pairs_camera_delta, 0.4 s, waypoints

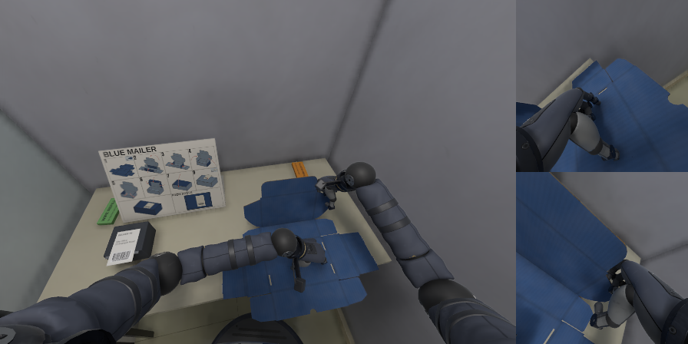R 243 108 693, 4 80 60, -23 -58 79, 28, tips 16 18 107, 16 76 108, 6 44 75, -10 40 66, -22 39 60. L 178 323 644, 2 69 73, -99 12 -9, 66, tips 14 10 123, 14 -98 126, 6 -44 75, -10 -40 66, -21 -39 60. Base. Camera 704, 0 -69 -73

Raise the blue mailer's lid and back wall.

R: position x=+1 y=+0 z=+3 rotation rx=-0.1 ry=+0.0 rz=+0.0 grip=-1 thumb thumb_x=+0 thumb_y=+0 thumb_z=+0 index index_x=+0 index_y=-1 index_z=+0 middle middle_x=+0 middle_y=+0 middle_z=+0 ring ring_x=+0 ring_y=+0 ring_z=-1 little little_x=+1 little_y=+0 little_z=+0 | L: position x=-5 y=+6 z=+12 rotation rx=+0.1 ry=-1.4 rz=+0.2 grip=-15 thumb thumb_x=-1 thumb_y=-3 thumb_z=+0 index index_x=+0 index_y=+4 index_z=+1 middle middle_x=+0 middle_y=+0 middle_z=+0 ring ring_x=+0 ring_y=+0 ring_z=+0 little little_x=-1 little_y=+0 little_z=+1 | base forward=+0 left=+0 turn_left=+0.1
